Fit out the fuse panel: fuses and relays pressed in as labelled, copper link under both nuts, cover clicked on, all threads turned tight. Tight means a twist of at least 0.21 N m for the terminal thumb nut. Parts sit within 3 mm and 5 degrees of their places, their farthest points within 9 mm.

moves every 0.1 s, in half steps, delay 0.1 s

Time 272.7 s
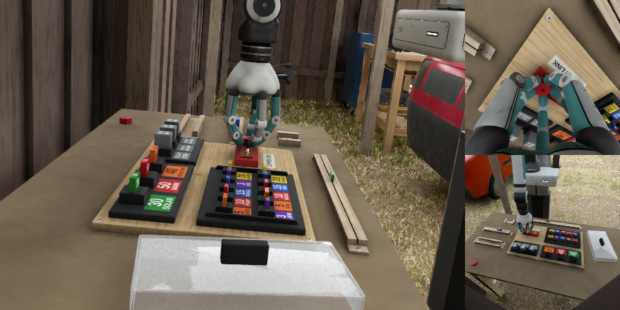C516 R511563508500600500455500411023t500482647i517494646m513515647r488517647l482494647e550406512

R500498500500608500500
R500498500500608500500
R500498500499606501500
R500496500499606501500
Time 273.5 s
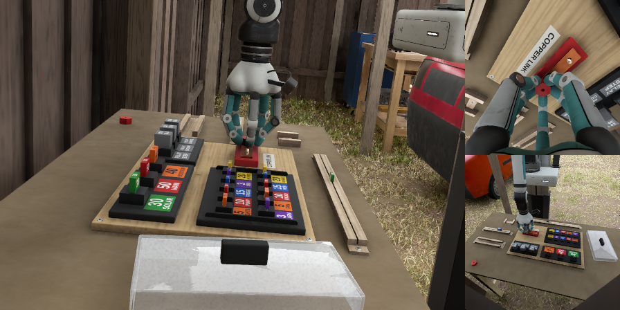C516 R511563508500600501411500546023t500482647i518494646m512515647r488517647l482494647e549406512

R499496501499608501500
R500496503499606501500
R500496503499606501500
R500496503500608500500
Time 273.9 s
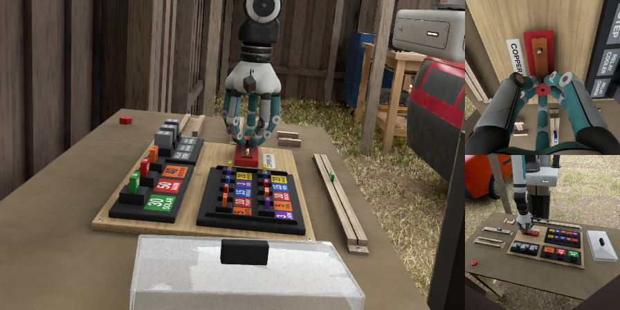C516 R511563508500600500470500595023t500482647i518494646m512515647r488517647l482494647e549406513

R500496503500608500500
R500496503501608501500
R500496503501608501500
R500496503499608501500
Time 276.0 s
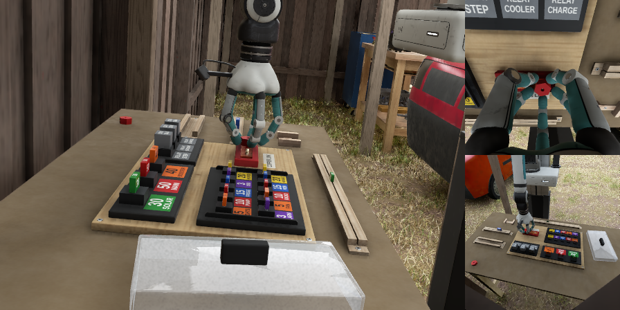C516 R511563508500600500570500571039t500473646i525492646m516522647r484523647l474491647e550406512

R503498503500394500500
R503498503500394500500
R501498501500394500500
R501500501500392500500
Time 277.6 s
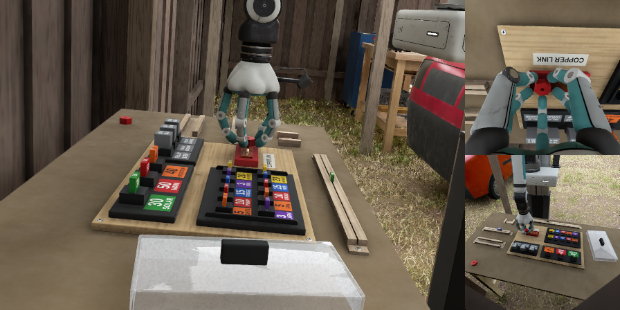C516 R511563508500600500430500428038t500473647i526492646m516522647r484522647l474492647e549406512

R501498501500392500500
R501498501500394500500
R501498501500394500500
R501500501500394500500
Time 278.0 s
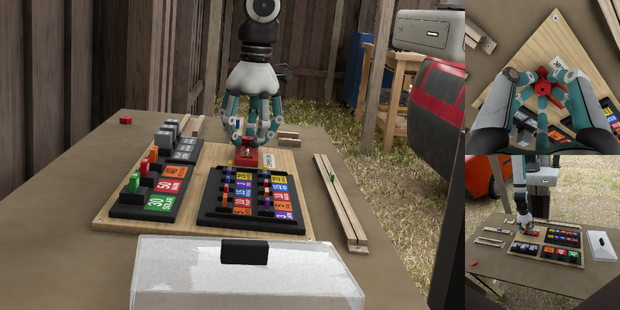C516 R511563508500600500502500400038t500473647i526492646m516522647r484522647l474492647e549406512

R503500503500392500500
R503498503500392500500
R501498501500394500500
R501498501500394500500
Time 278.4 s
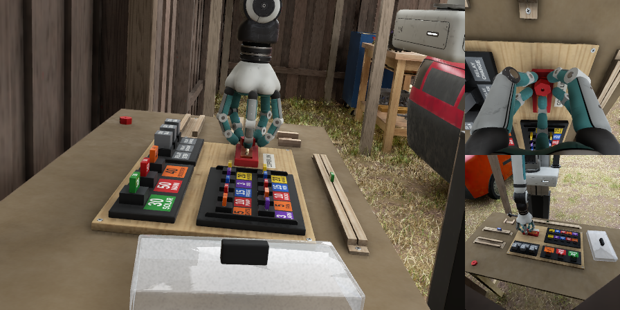C516 R511563508500600500572500431038t500473647i526492646m516522647r484522647l474492647e549406512

R501498501500392500500
R503498503500406500500
R503498503499446501500
R501500501499482501500
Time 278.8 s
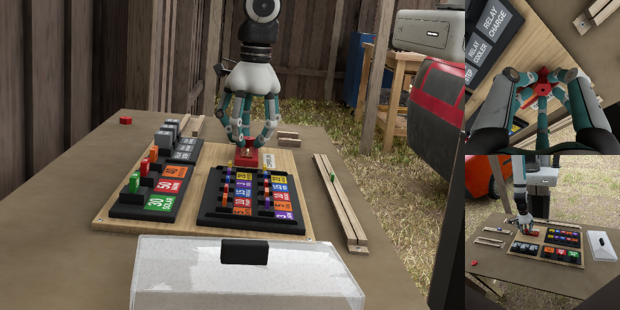C516 R511563508500600500599500486038t500473647i526492646m516522647r484522647l474492647e549406512

hold
R501498501
Rt500502500i499500500m498498500r502498500l502501500
R503498503500502500500t500505500i496501500m497496500r503496500l505501500
Rr503496500
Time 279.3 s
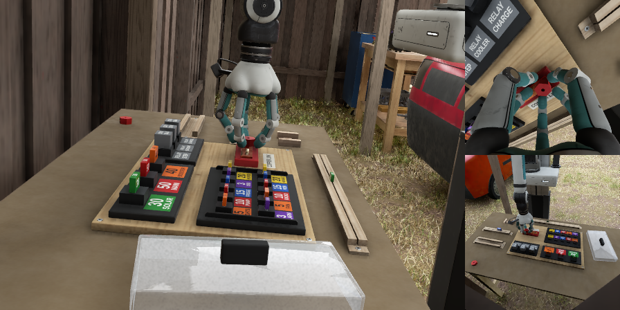C516 R511563508500600500599500487035t500475647i525492646m515520647r485521647l476492647e549406512

R501498501500504500500t500505500i496501500m497496500r503496500l505501500
R501498501500518500500t500505500i496501500m497496500r503496500l505502500
R501498501500556500500t500505500i496501500m497496500r503496500l505502500
R501498501500590500500t500500499i498501501m500500499r503495500l505502500
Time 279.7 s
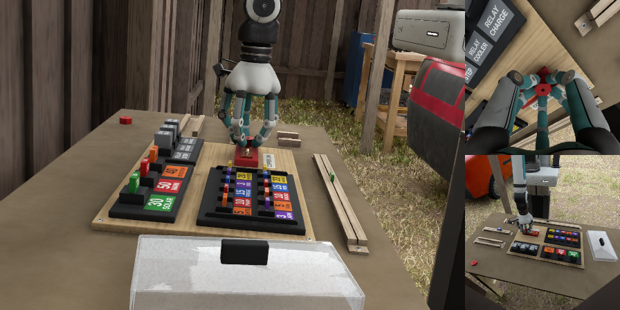C516 R510563508500600500595500468026t500480647i521493647m513517648r488517647l481494647e549406512

R503498503500604500500t500504498i496502498m496495497r503496498l504501498
R503500503500606500500t500509495i489504494m492490493r507490493l510503494
R503500503500608500500t500514493i483506489m488484490r510486489l516505489
R501498501499608501500t500514493i482506489m489484490r511485489l518505489
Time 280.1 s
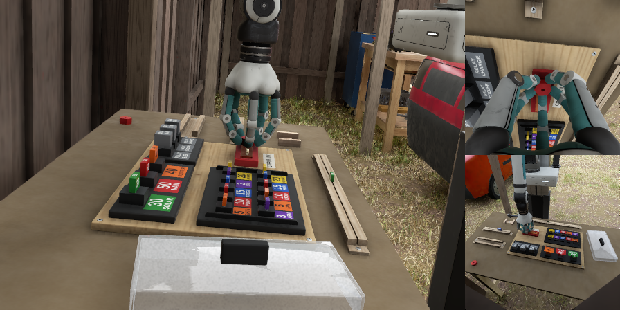C516 R510563508500600500546500411023t500480646i520493646m512516646r489515647l482494646e549406512

R501498501499608501500i483506490l517505490
R501496501500608500500r510486490
R501496501500608500500
R503496500500608500500
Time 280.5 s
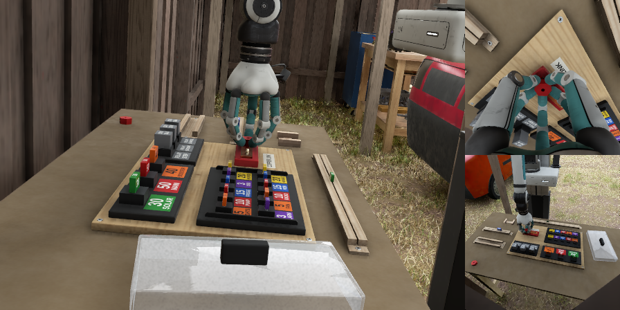C516 R511563508500600500469500405022t500481646i520493646m511516646r489515646l483494646e549406512

R503496500499608501500
R501496501499606501500
R501496501500606500500
R500496500500608500500
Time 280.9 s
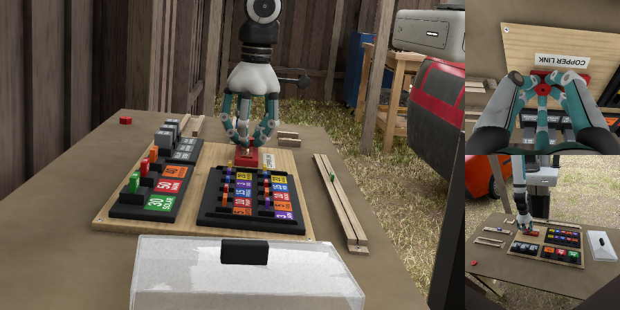C516 R511563508500600500411500455022t500481646i520493646m511516646r489515646l483494646e549406512

R500496500499608501500
R500496500499608501500i483505490m491485490
R500496500500608500500
R500496500500608500500
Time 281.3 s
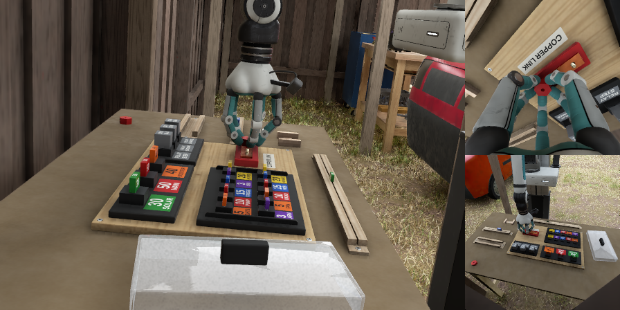C516 R511563508500600500405500532022t500480646i520493646m511516646r489515646l483494646e549406512

R500494500499608501500
R500494500500608503500m492484491
R500494500501606501500
R499494501500606500500
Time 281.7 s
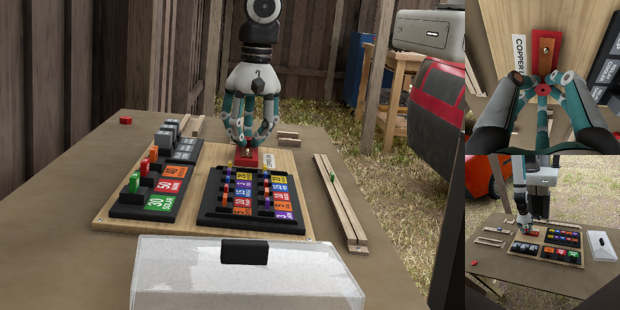C516 R511563508500600501456500590023t500481646i520493646m512516646r489515646l483494646e549406512

R499494501499608501500
R499494501499608501500
R499494501499608501500
R500494503500608500500
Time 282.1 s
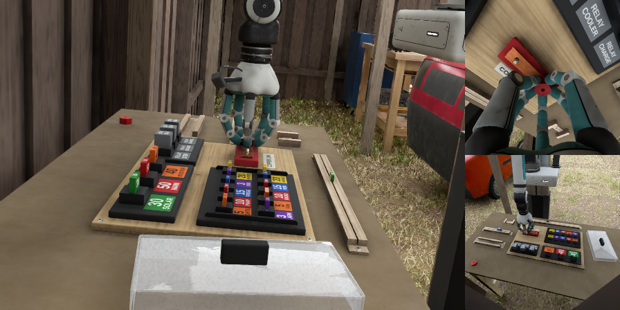C516 R511563508500600500533500594023t500481646i520493646m512516646r489515646l483494646e549406512

R500494503500608500500
R500494503501608501500
R500494503501604501500
R500494503500572500500
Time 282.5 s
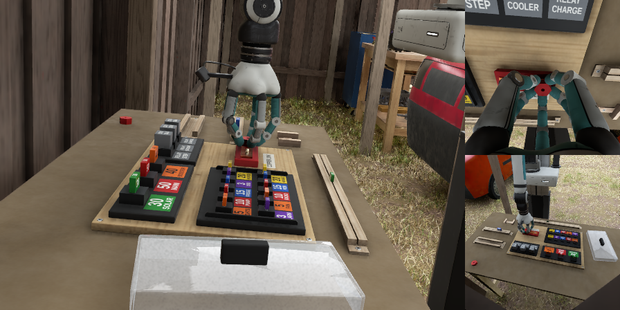C516 R511563508500600500590500544023t500481646i520493646m512516646r489515646l483494646e549406512

R500494503499530501500
hold
R500494503500500500500
hold
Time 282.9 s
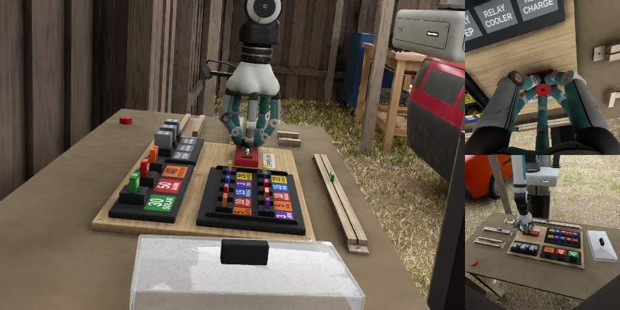C516 R511563508500600500595500531023t500481646i520493646m512516646r489515646l483494646e549406512

hold
Rt500511494i485504492m493486492r509488492l514503492
R500494503500496500500t500505498i493502497m497494497r504495497l506501497
Rt500499500i501500500m500501500r500501500l499500500
R500494503499496501500
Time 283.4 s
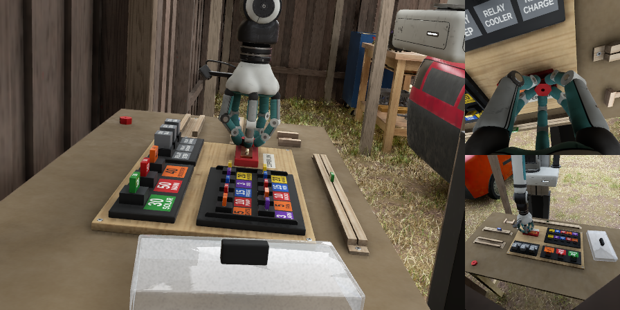C516 R511563508500600500595500532024t500480647i521493646m512517647r488516647l482494646e549406512

R503494503499494501500t500499500m501500500r500500499
R503496503500486500500i501499499m501500499r500500499l500500499
R501498501500452500500t500498499i502499499m502501499r499501499l499499499
R501498501500416500500t500495500i505498500m504504500r497505500l494498500
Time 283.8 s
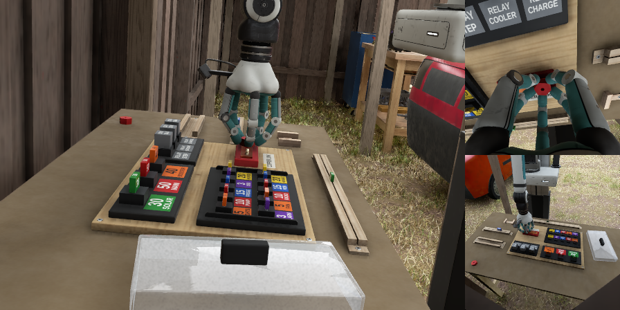C516 R511563508500600500588500547028t500478647i522492646m513519647r487517646l480494646e549406513

R503498503500398500500t500495500m504504500r496505500l494498500
R503498503500392500500i503500501r497505500
R501500501500392500500i500500501m501501500r499502500l498499500
R501500501500392500500
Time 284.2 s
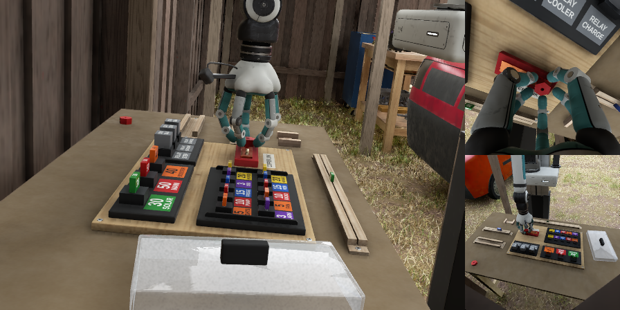C516 R511563508500600500530500595039t500474647i526491646m516522647r484522646l475492646e549406512

R501498501500394500500m499499500r501499500
R503498503500394500500
R503498503500392500500r500499500
R501498501500392500500
